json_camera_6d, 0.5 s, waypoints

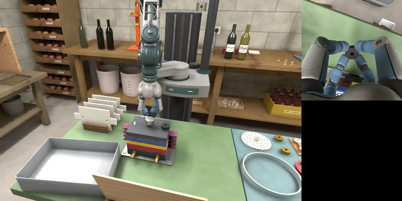R -6 55 843, -1 88 48, 76 32 -56, 24, tips 0 -20 157, 21 0 157, 0 23 157, -21 0 157. Base. Camera 510, 1 -88 -48
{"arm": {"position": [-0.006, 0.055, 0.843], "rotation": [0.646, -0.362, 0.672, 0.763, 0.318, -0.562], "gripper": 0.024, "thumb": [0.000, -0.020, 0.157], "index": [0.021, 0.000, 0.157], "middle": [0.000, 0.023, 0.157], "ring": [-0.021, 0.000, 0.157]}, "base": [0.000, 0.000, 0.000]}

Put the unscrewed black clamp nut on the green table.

{"arm": {"position": [-0.007, 0.091, 0.863], "rotation": [0.646, -0.360, 0.673, 0.763, 0.315, -0.564], "gripper": 0.009, "thumb": [0.000, -0.010, 0.152], "index": [0.005, 0.000, 0.149], "middle": [0.000, 0.005, 0.148], "ring": [-0.003, 0.000, 0.148]}, "base": [0.000, 0.000, 0.000]}
